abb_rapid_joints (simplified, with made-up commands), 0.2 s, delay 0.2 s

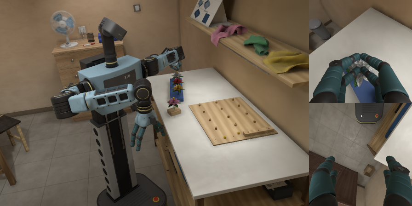R joints 111 33 -95 86 -73 97 143, 503 -139 327, 0 0 -100, 0 100 0, 112, tips 19 -66 131, 19 66 131, -19 66 131, -19 -66 131. L joints 93 96 106 62 -59 -55 16, -271 785 151, -13 63 -77, 98 21 0, 0, tips 19 7 131, 19 -8 131, -19 -7 132, -19 7 132. Torso joints 727. Base. Camera 1199 -626 956, -69 53 -48, 64 76 -8
T_ROB_R: MoveAbsJ [110.8,33.4,-95.3,85.7,-73.0,97.5,142.7], v10, fine, tool0;
T_ROB_R: g_MoveTo 111.7;
T_ROB_R: Set_thumb [18.6,-65.8,131.2];
T_ROB_R: Set_index [18.6,65.7,131.2];
T_ROB_R: Set_middle [-18.6,65.7,131.2];
T_ROB_R: Set_ring [-18.6,-65.7,131.2];
T_ROB_L: MoveAbsJ [93.5,95.9,105.6,62.4,-58.6,-54.9,16.4], v10, fine, tool0;
T_ROB_L: g_MoveTo 0.0;
T_ROB_L: Set_thumb [18.6,6.5,131.5];
T_ROB_L: Set_index [18.6,-7.7,131.4];
T_ROB_L: Set_middle [-18.6,-7.0,131.9];
T_ROB_L: Set_ring [-18.6,6.8,132.1];
Set_torso [727.4];
Set_base [0.0,0.0,0.0];

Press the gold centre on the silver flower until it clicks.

T_ROB_R: MoveAbsJ [110.9,33.2,-95.3,85.7,-73.0,97.5,142.8], v10, fine, tool0;
T_ROB_L: MoveAbsJ [94.6,96.8,106.2,61.3,-59.2,-53.5,15.7], v30, fine, tool0;
T_ROB_L: Set_thumb [18.6,-14.2,118.9];
T_ROB_L: Set_index [18.6,22.3,111.0];
T_ROB_L: Set_middle [-18.6,23.6,110.7];
T_ROB_L: Set_ring [-18.6,-25.1,109.9];
Set_base [-0.1,0.0,0.0];
